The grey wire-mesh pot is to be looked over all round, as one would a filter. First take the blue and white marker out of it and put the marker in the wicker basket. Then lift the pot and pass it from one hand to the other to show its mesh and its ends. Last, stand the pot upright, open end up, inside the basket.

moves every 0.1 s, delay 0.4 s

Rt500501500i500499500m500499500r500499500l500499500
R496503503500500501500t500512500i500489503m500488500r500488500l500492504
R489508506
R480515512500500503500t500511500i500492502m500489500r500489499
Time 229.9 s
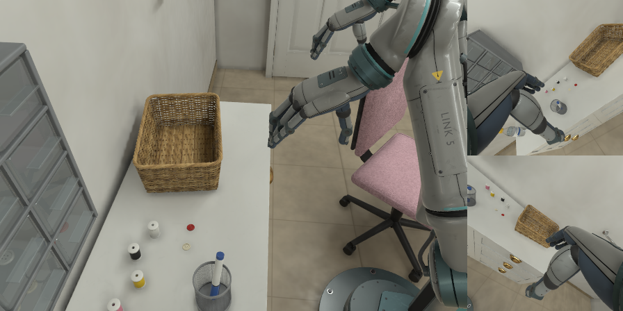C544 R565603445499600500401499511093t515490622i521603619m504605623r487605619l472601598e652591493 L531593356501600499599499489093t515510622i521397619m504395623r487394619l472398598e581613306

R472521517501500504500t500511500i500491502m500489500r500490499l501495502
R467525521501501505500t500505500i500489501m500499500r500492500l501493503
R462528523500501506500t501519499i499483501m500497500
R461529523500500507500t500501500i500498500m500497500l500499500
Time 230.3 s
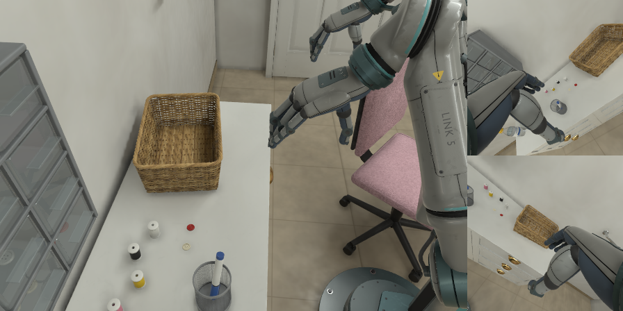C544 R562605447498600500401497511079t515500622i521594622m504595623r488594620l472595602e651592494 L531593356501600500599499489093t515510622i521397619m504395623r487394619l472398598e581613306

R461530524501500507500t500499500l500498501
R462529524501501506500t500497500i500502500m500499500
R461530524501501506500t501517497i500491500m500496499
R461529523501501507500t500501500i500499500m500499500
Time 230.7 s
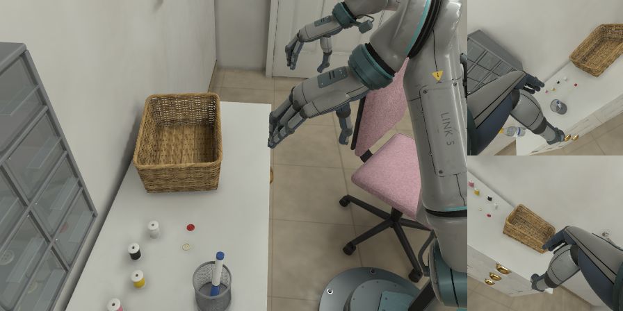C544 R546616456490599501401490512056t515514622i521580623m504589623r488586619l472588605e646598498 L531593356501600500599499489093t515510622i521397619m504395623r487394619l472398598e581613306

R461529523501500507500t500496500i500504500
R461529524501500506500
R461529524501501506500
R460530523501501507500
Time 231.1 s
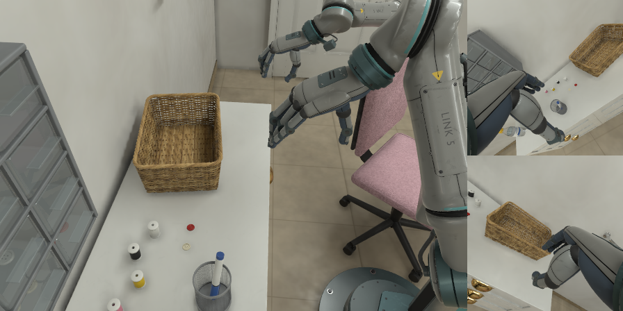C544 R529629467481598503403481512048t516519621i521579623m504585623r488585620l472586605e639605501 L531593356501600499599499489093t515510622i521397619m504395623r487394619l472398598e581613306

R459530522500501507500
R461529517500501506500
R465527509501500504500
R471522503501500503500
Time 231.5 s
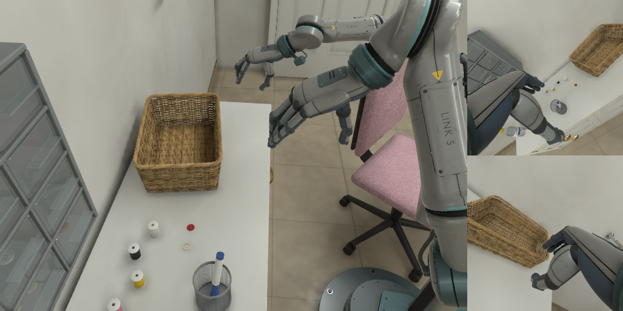C544 R511641477473596504405472513060t515511622i521585623m504585623r488585620l472586605e631614501 L531593356501600499599499489093t515510622i521397619m504395623r487394619l472398598e581613306

R479515500
R488508499
R495503500
R499499500500500501500
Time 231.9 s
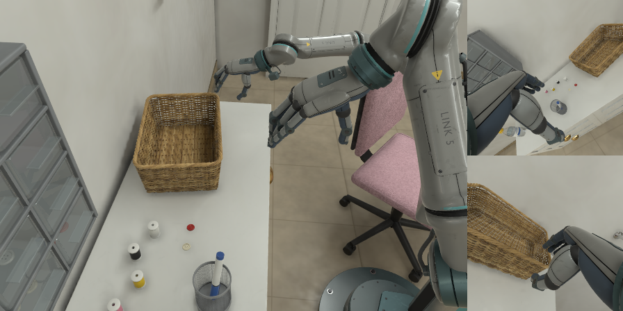C544 R495653483467594505407466513060t515511622i521585623m504585623r488585620l472586605e620623498 L530593356501600499599499489093t515510622i521397619m504395623r487394619l472398598e581613306

hold
R500500500t500501500i500501500m500499500r500499500l500499500
R499505500t500502500i500497500m500497500r500497500l500498501
R498513499i500498500
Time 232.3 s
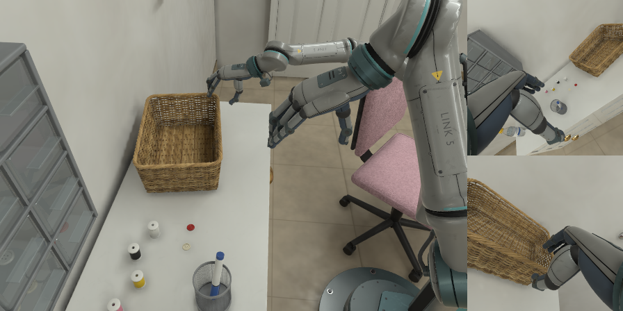C544 R490656483465594505407465513060t515511622i521585623m504585623r488585620l472586605e615627494 L530593356501600499599499489093t515510622i521397619m504395623r487394619l472398598e581613306

R497520499t500502500
R497524498500499500500t500501500i500503500
R497522499t500508499i500498500m500497499e496514501
R497518499t499500500i500498500m500499500
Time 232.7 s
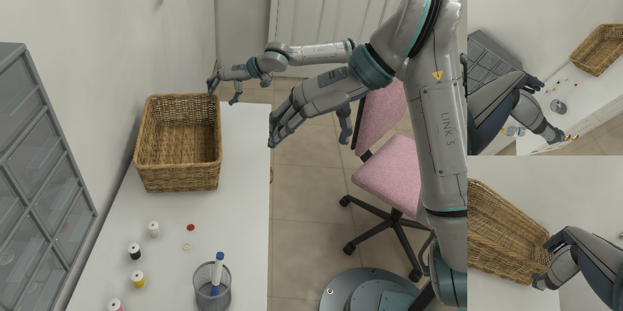C544 R490658483465593505407464513057t515512622i521584623m504584623r488584620l472585606e615627494 L531593356501600499599499489093t515510622i521397619m504395623r487394619l472398598e581613306

R498512499t500506499m500498499
R499505499t500496500m500501500
hold
Rt500496501
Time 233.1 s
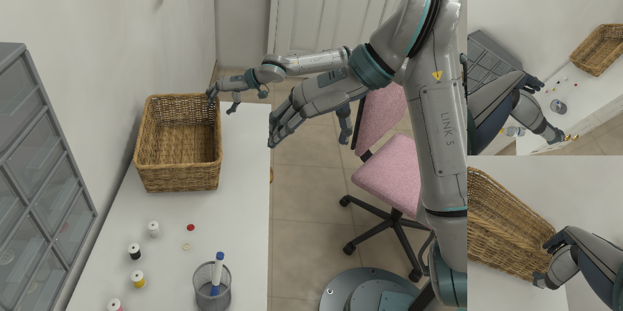C544 R489667483465594505407465512052t515516622i521583623m504581623r488583620l472584606e614632494 L530593356501600500599499489093t515510622i521397619m504395623r487394619l472398598e581613306

Ri500502500m500499501r500499500l500499500
Rt500503500i500499499m500495500r500495500l500495501
Rt500505500i500499500l500496501
Ri500498500m500495500r500495500l500499500
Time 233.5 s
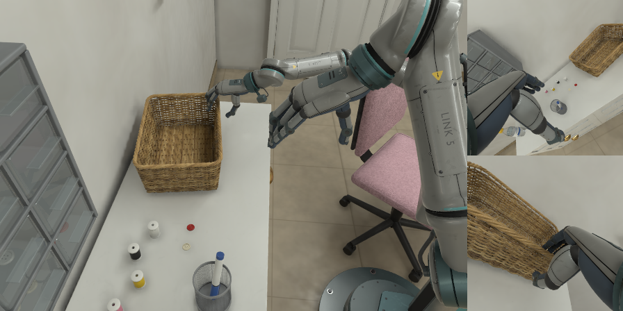C544 R488669482465593505407464512053t515514621i521582623m504581623r488583620l472584606e614634494 L531593356501600500599499489093t515510622i521397619m504395623r487394619l472398598e581613306

Ri500495500m500495500r500495500l500499500
Ri500497500m500495500r500495500l500496501
Rt500501500i500497500m500495500r500495500l500496501
Rt500502500i500495500m500495500r500495500
Rt500504500m500495500r500495500l500495501
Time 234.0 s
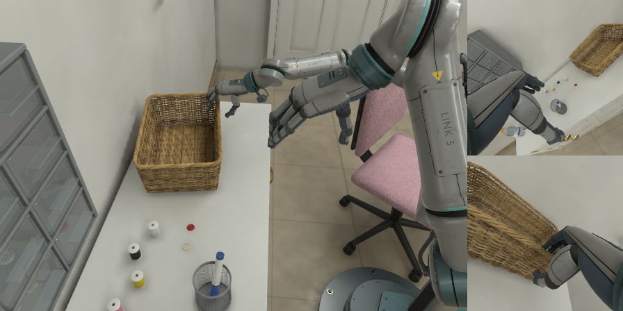C544 R488669482465593505407464512047t515517622i521581623m504577623r488578620l472580607e614634494 L531593356501600499599499489093t515510622i521397619m504395623r487394619l472398598e581613306

Rt500505500i500494500m500495500r500495500l500495500
Rt500505500i500494500m500495500r500495500l500495500
Rt500505500i500494500m500495500r500495500l500495500
Rt499505500i500494500m500495500r500495500l500493500
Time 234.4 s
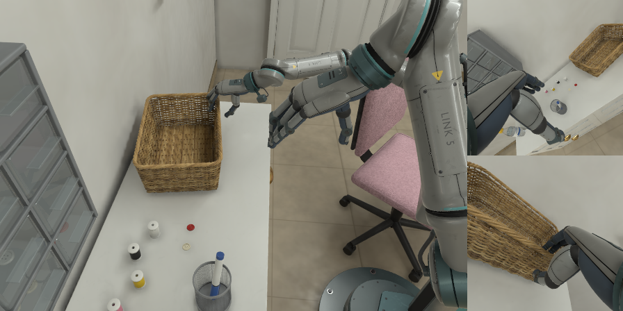C544 R488669482465593505407464512041t515518622i521578623m504571623r488572620l472577607e614634494 L531593356501600499599499489093t515510622i521397619m504395623r487394619l472398598e581613306

Rt499505500i500494500m500495500r500494500l500496500
Rt500505500i500494499m500495500r500494500l501500500
Rt500505500i500493499m500495500r500494500
Rt500506500m500495500r500500499l500501500
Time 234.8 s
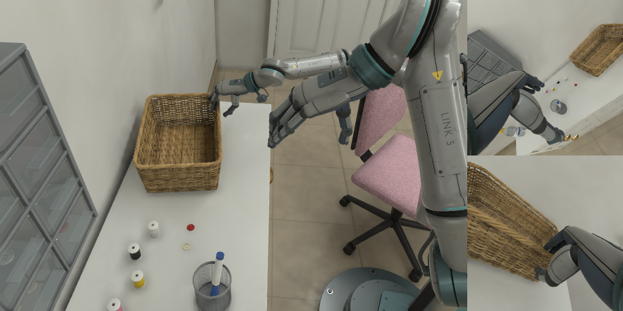C544 R488669482465593505407464512028t516524622i521569623m504564623r488565620l472571608e614634494 L531593356501600499599499489093t515510622i521397619m504395623r487394619l472398598e581613306

Rt500506500i500498500m500495500r500501499
Rt500506500i500497500m500495500
Rt500500499i500496499m500500499
Ri500496499m500500499
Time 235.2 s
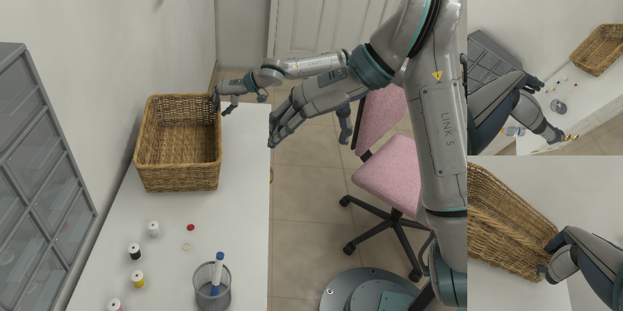C544 R488669482465593505407464512017t515529622i521562623m504559623r488561620l473568608e614634494 L530593356501600500599499489093t515510622i521397619m504395623r487394619l472398598e581613306

Ri500496499
hold
Ri500497499
Rt501505499i501500500m500498499l500499500
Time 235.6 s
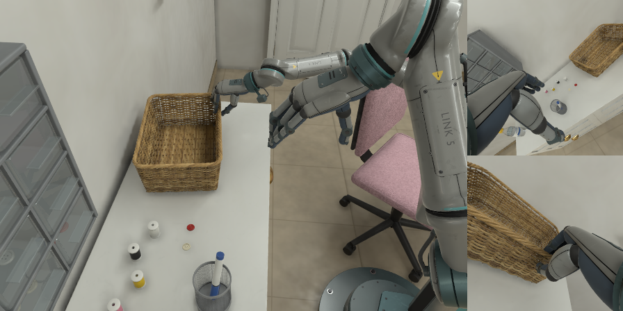C544 R488669482465593505407464512009t515533623i521557622m504556624r487561619l473569608e614634494 L531593356501600500599499489093t515510622i521397619m504395623r487394619l472398598e581613306

Rt501511497i500497499m500496499r500499500
Rt502517494i499494498m500495498
R501499500t502516494l500499500
R503497499t502516494i499493497m500494497r500498500
R507496498500502500500i500492497m501493497l500499500
R511495496500505501500l500499500
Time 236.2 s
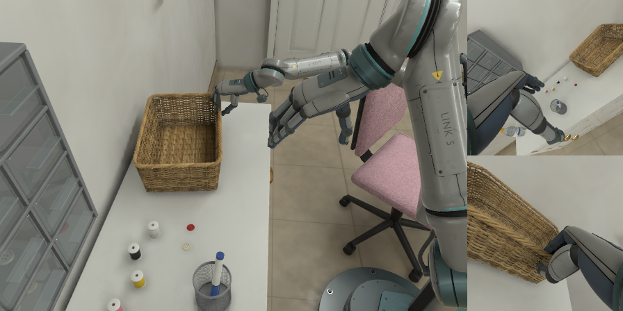C544 R488670482465594505407465512006t515534622i521554621m504556623r488561619l473568608e614634494 L531593356501600499599499489093t515510622i521397619m504395623r487394619l472398598e581613306

R515496495500506501500r500498499
R518498493500507500500r500497499
R519499494500507500500
R518498494500506500500
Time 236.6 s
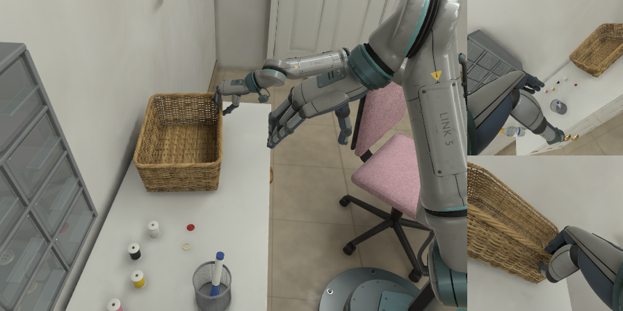C544 R490669482465594505407465514005t515535621i521553620m504556623r487560620l473567608e615632495 L530593356501600499599499489093t515510622i521397619m504395623r487394619l472398598e581613306

R516499495500506500500
R513500495500505500500
R510501497500504500500
R506501498
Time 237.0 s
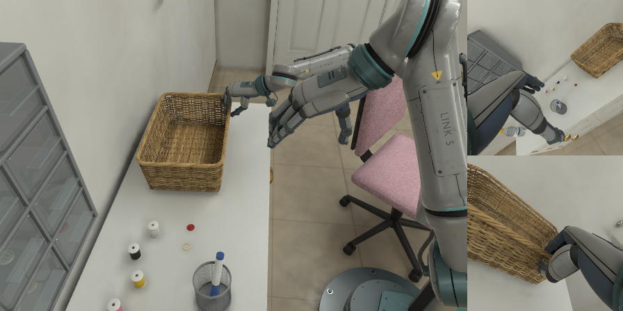C544 R498669479465593509410464523005t515535621i521553620m505555623r487560619l473567608e619628498 L530593356501600500599499489093t515510622i521397619m504395623r487394619l472398598e581613306

R503501499
R501501499
hold
hold
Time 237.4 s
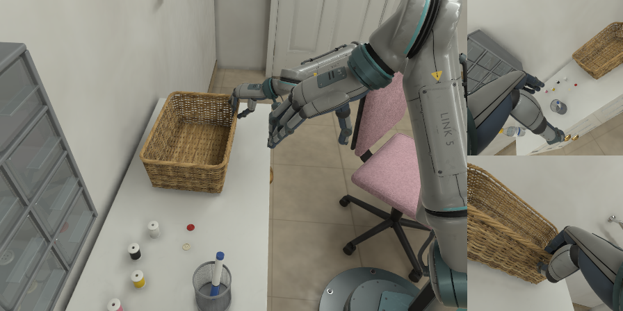C544 R502669478466593511411464528005t515535621i521553620m505555623r487560619l473567608e622625500 L530593356501600500599499489093t515510622i521397619m504395623r487394619l472398598e581613306

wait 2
Rt502511496i500495498m500496498r500499500 L497506500498501501500t500493500i500506502m500507500r500507500l500505503
Rt500503499i500499499m500499499 L493513500495502502500t500488500i500511503m500512500r500512500l500508504
Rt500499500i500501500m500501500r500501500l500501500 L488522499491504502500t500489500i500511503m500512500r500511500l500509504
Rt500497500i500503501m500503500r500504500l500504500 L484528499489505503500t500489500i500511502m500512500r500511500l500509504
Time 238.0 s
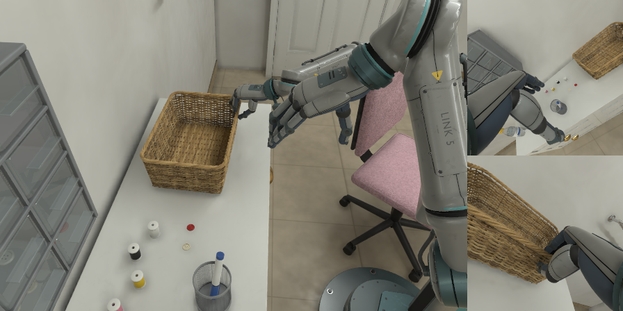C544 R503669477466593511411464529005t515535621i521553620m505555623r487559619l473567608e622625500 L530593356501600499599499489093t515510622i521397619m504395623r487394619l472398598e581613306

Rt500495500i500507502m500507500l500506500 L481533499487506504500t500488500i500510501m500512500r500511500
Rt501482500i500520502m500515500r500514500l500513499 L479536499485507505500t500489500i500512501m500512500r500511500l501506502
R500501500t501472500i500528502m500527500r500521500l499522496 L479537499485507505500t500492500i500507500m500512500r500510500l501509503
R500500500t501468500i500537498m500533500r500535500l499524493 L480537499485506505500t500494500i500506500m500505500r500504500l500510502
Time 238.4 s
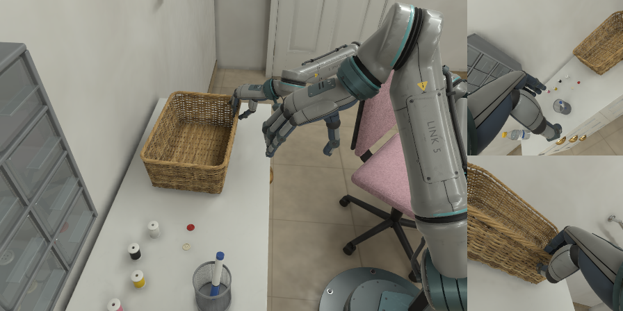C544 R503669477466593511411464529008t514533622i521554620m505556623r487560620l473567608e622625500 L527600356498599490599501484077t515499622i521407622m504407623r488406620l472407603e580616305

R501493500t500473500i500531496m500529501r501530500l500517494 L480538499485506505500t500495500i500504500m500504500r500505500
R502484500m500522499 L479539499485507505500i500501500m500501500r500504500l500503501
R504472500l500506497 L479539499485507505500t500495499i500507500m500505499
R506462500500500499500i500503499r500504499e507486500 L480538499485507505500t500500499i500502500m500501500
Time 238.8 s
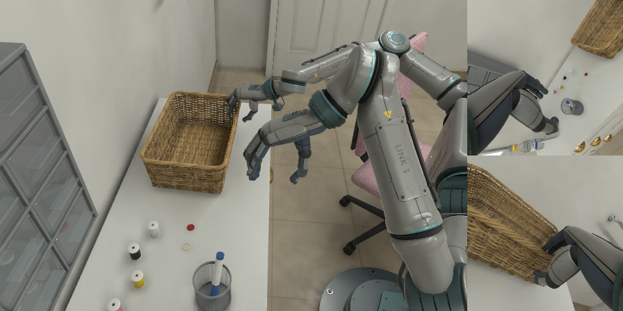C544 R503669477466593511411464529051t515512623i521578623m505577624r487578620l472585605e622625500 L517616354489594469597503474051t515487622i521419623m504421623r488419620l473416606e577625303

R516458502497500498500e514486505 L480537499485507505500t500499500l500501500
R526458505493501498500l500502499 L480537498485507505500t501489497i500507499m500503499
R536462508489501497500 L483534498487506504500t500499500i500499500m500499500
R543467510487500496500 L486531497490504504500
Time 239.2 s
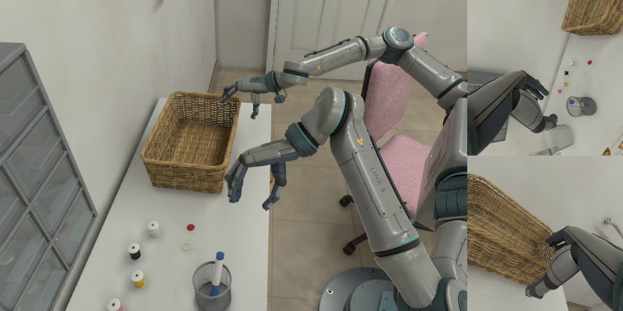C544 R504662477466593511411464529093t515491623i521602619m504603623r488603620l472598600e623622500 L509630353479585452594503465044t515482622i521422623m504424623r488423620l472421607e577633301

R546470511486500496500 L491524496
R546471511485500496500 L495517495499501501500
R546472511485500496500 L498509497500501500500
R545472511486500495500
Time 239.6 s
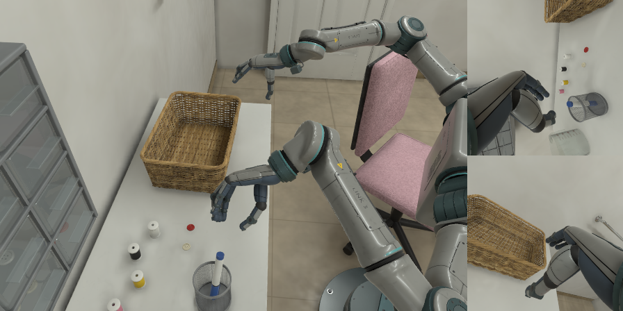C544 R517643479469595500410471534093t515490622i521604619m504605623r488605619l472602598e633616504 L500648352468570437589500455035t516477621i521427623m504426622r488423620l472422607e577639299

R541474510487501495500
R535478509488501496500
R527483507491500497500
R518489505494500498500
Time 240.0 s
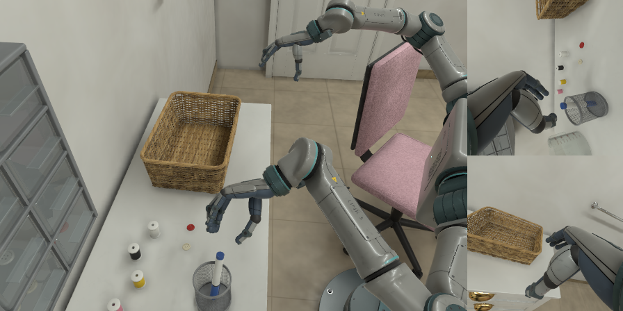C544 R535632482473595482409481538093t515490622i521604619m504605623r488605619l472602598e650615512 L498654350466568435588500453041t515480621i521424623m504424623r488423620l472422607e579642298

R509495502
hold
hold
hold
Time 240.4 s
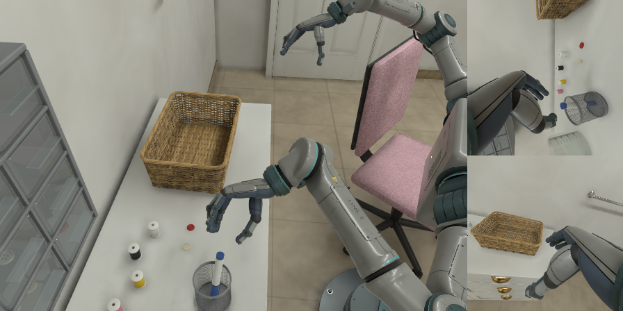C544 R552622486478591465409493541093t515490622i521604619m504605623r488605619l472602598e661616515 L498654350466568435588500453041t515480621i521424623m504424623r488423620l472422607e579642298

hold
L499505498
L497512495
L495519493499500500500
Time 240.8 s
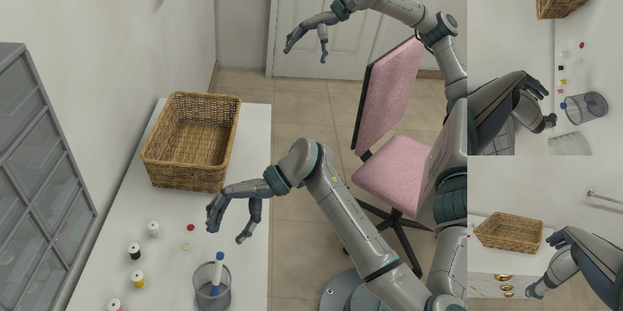C544 R553621486478591464409494541093t515490622i521604619m504605623r488605619l472602598e663617515 L498654350466568435588500453041t515480621i521424623m504424623r488423620l472422607e579642298

L494523492
L494524492
L495523493499500500500
L496518494
L497513495
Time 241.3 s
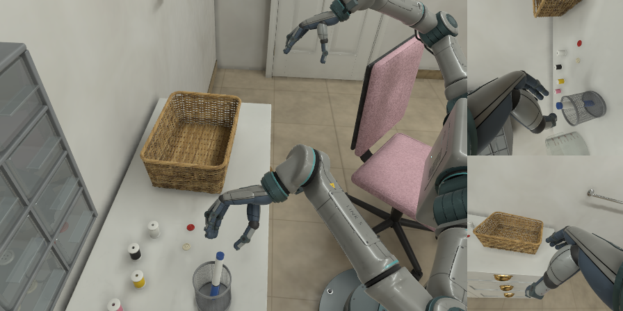C544 R553621486478591464409495541093t515490622i521604619m504605623r488605619l472602598e663617515 L496658349466568435588500453041t515480621i521424623m504424623r488423620l472422607e580643297

L499507498
L500502500
L500500500
hold
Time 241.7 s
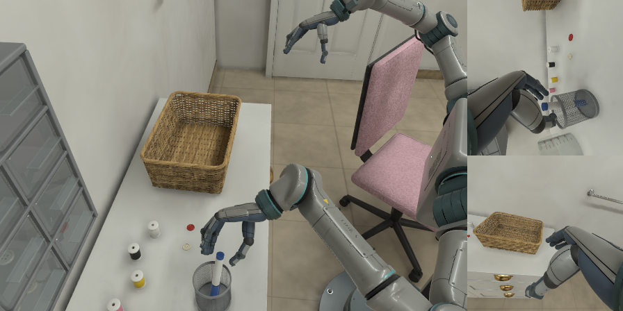C544 R553621486478591464409495541093t515490622i521604619m504605623r488605619l472602598e663617515 L494668345466567434589499454041t515480621i521424623m504424623r488423620l472422607e582646296

Lt500495500i500506500m500506500r500507500l500513501
Lt500489500i500512500m500512500r500513500l500518501
Li500513500m500512500r500513500
Lt500490501i500513499m500512500r500512499
Lt500491500i500507499m500505500
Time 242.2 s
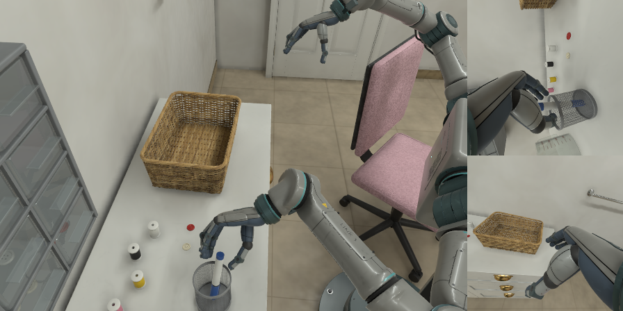C544 R553621486478591464409495541093t515490622i521604619m504605623r488605619l472602598e663617515 L494670345466567434588499453041t515480621i521424623m504424623r488423620l472422607e583647295

Lt500497500i500504499m500505500
Lm500501500r500504500l500503500
Lt500496498i500503499m500503499r500504500
L500499500t501493497i500504499l500503500
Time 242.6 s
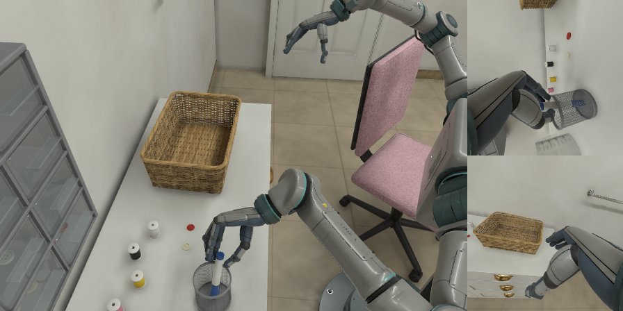C544 R553621486478591464409495541093t515490622i521604619m504605623r488605619l472602598e663617515 L494670345466567434589499453018t515470622i521437623m504437623r488437620l472439608e583647295

L500491500
L500480500t500494498
L500467500t500495499m500503499
L500457500
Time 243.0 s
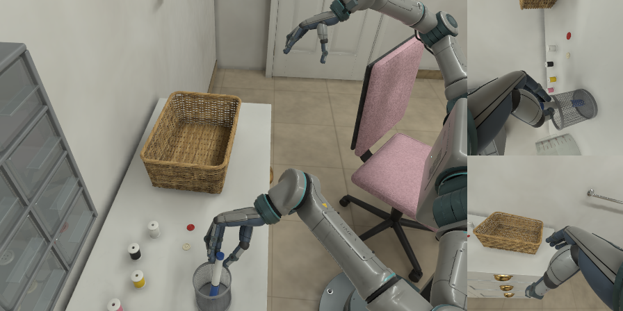C544 R553621486478591464409495541093t515490622i521604619m504605623r488605619l472602598e663617515 L494670345466567434589499453012t515467622i521441622m504440623r488443619l472442608e583647295

L501455500
L501457500
L500468500
L500478501
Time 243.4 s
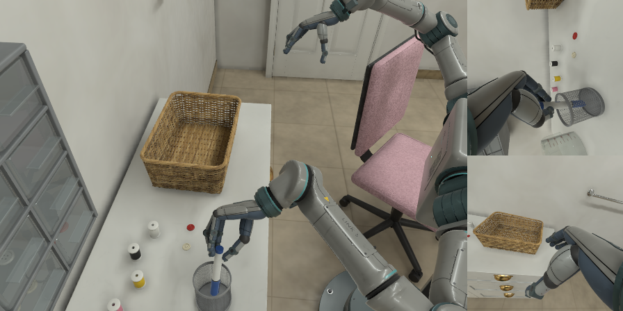C544 R553621486478591464409495541093t515490622i521604619m504605623r488605619l472602598e663617515 L494664345466567434589499454010t516466621i521441622m504439623r488445619l473443607e582645296

L500488500
hold
hold
hold
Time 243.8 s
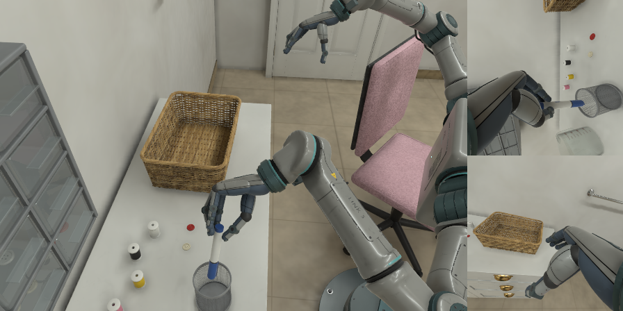C544 R553621486478591464409495541093t515490622i521604619m504605623r488605619l472602598e663617515 L494644345466567434588499453010t516466622i521442622m504440623r488445619l473443607e579640298

L497498506503498500500
L495496513506496500500
L493494522509495500500e486488513
L491492528512493500500
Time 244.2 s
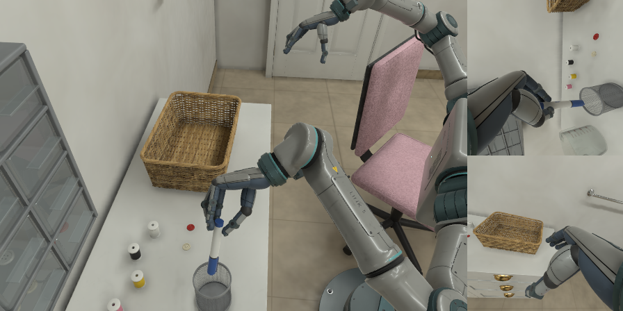C544 R553621486478591464409495541093t515490622i521604619m504605623r488605619l472602598e663617515 L494641345466567434588499453010t516466622i521442622m504440623r488445619l473443607e578639299

L490491532515492499500
L489489534516491500500
L489488536516491500500t499495498m501504498r500501500
L489489535516491499500
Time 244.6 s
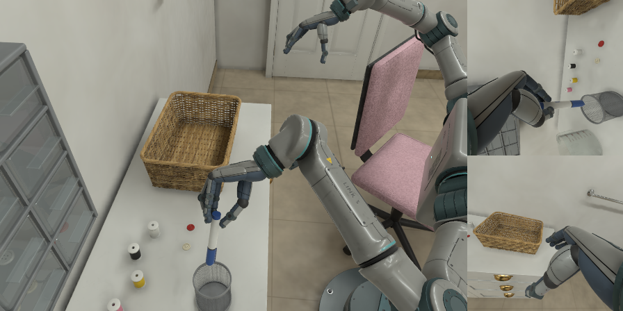C544 R553621486478591464409495541093t515490622i521604619m504605623r488605619l472602598e663617515 L492639350469572438591503458010t516466622i521442622m504440623r488445619l473443607e574635302

L489490535517491499500
L489491536516491500500
L488492537516491500500
L487494540516491500500e488490530
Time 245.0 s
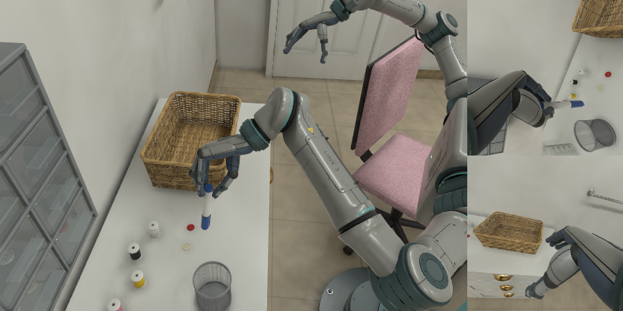C544 R553621486478591464409495541093t515490622i521604619m504605623r488605619l472602598e663617515 L488635365478585453596510472010t515466622i521442622m504440623r488445619l473443607e567626313

L487496541516491500500e489493531
L487497543517491500500e490493532
L486499545517491500500e491494534
L486501547516491500500e492495537
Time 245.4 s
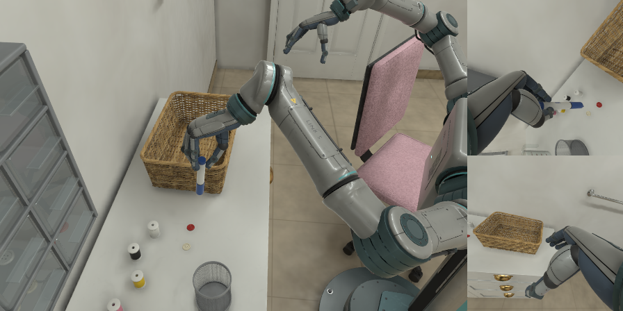C544 R553621486478591464409495541093t515490622i521604619m504605623r488605619l472602598e663617515 L484632380484594470598513487010t515467621i521442622m505440623r488446619l473443607e562619325

L486503548516491500500e493498539
L485505550516491500500
L485506549516491500500
L485507549516491500500
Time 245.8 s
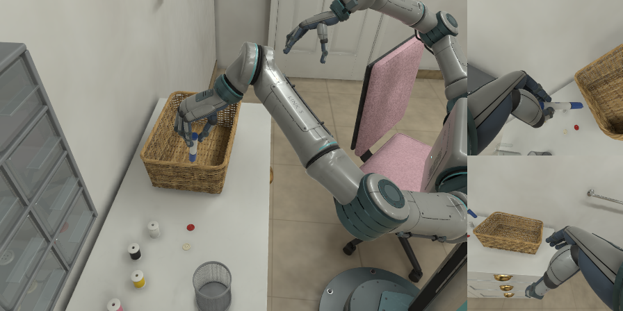C544 R553621486478591464409495541093t515490622i521604619m504605623r488605619l472602598e663616515 L477631402488599495599513507010t515467621i521442622m505440623r488446619l473443607e557616339

L485511549515492500500
L486518546514492500500
L489531536511494501500
L492542524508496501500e494521509
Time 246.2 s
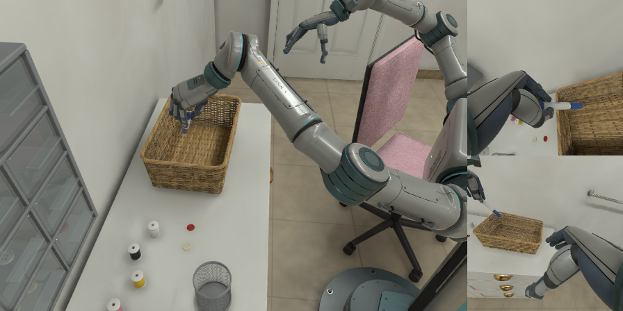C544 R553621486478591464409495541093t515490622i521604619m504605623r488605619l472602598e663617515 L471633424488598516597508524010t515467621i521442622m505440623r488446619l473443607e555615358

L495549511t501494499e490522495
L497553504
L499555500
L501553499
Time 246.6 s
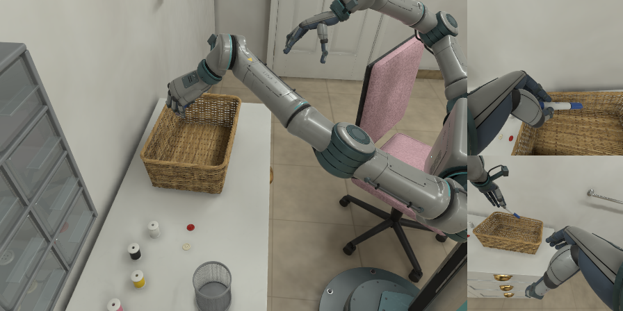C544 R553621486478591464409495541093t515490622i521604619m504605623r488605619l472602598e663617515 L465641444486593534593501536010t515467621i521442622m505440623r488446619l473443607e556620376

L502548496e494517486
L503540492e494515485
L503534491501499500500
L503528492
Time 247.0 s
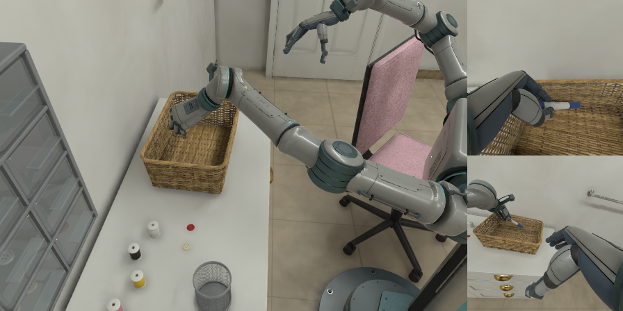C544 R553621486478591464409495541093t515490622i521604619m504605623r488605619l472602598e663617515 L464663448485592537593500537010t516466622i521442622m505440623r488446619l473443607e552628373

L503523494
L502518495t500497499i499500500m500503499
L501510497
L500503499
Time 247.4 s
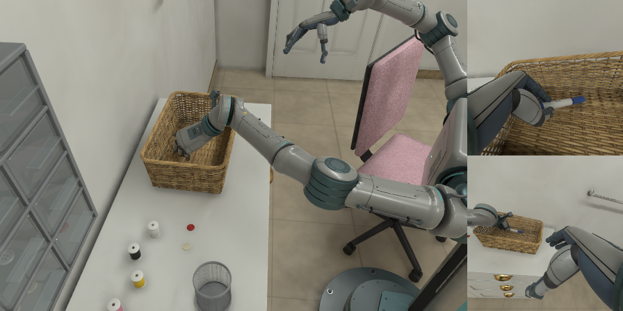C544 R553621486478591464409495541093t515490622i521604619m504605623r488605619l472602598e663617515 L465682445484591538593500538010t516466622i521443622m505440623r488446619l473443607e550634367

L500500500t499496498
hold
Lt499496499m500502499
L500499500t500499500m500501500
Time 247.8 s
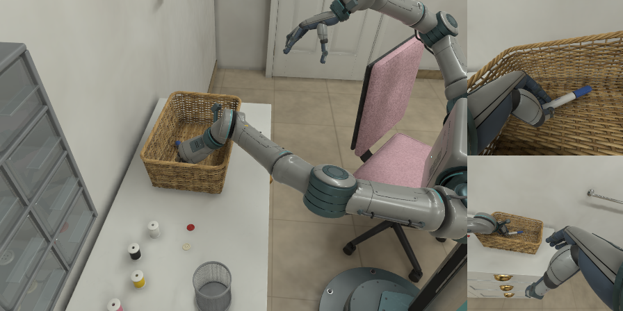C544 R553621486478591464409495541093t515490622i521604619m504605623r488605619l472602598e663617515 L466689443484591538592500538011t516467622i521443622m505440623r487445619l473443607e549636364

L500498500t500501500i500499500m500499500r500499500l500499500
L500497500t500503500i500496500m500497500r500496500l500496500
L500496500t500505500i500494500m500495500r500496500l500495500
L500491500t500516500i500481501m500483500r500480500l499482500
